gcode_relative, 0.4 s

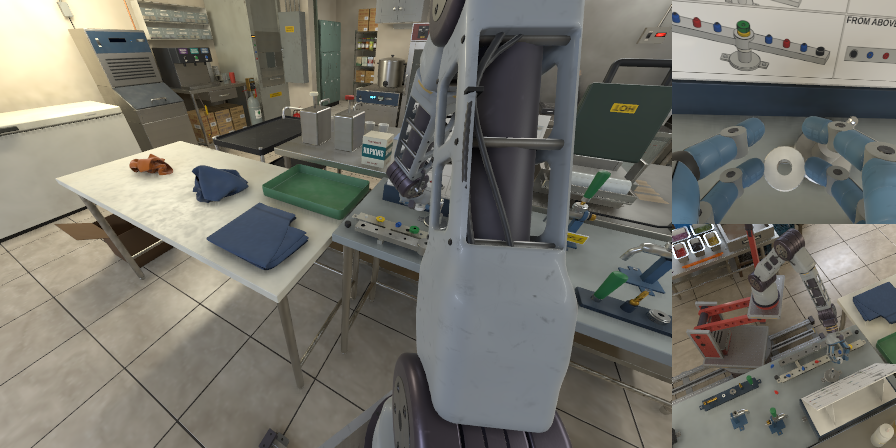R 732 -449 974, 31 -71 -64, -87 -48 11, 28, tips 18 -22 146, 18 22 146, -18 24 147, -18 -24 147. Base. Head -31 37. Camera 289 145 1388, 69 -41 -60, -52 -86 0

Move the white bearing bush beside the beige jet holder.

G91 G1 X-90.1 Y-14.3 Z-0.2 A-1.2 B1.1 C2.5 S28.5
M100 (middle) 0.0 -2.0 -0.7
M100 (ring) 0.0 2.2 -0.8
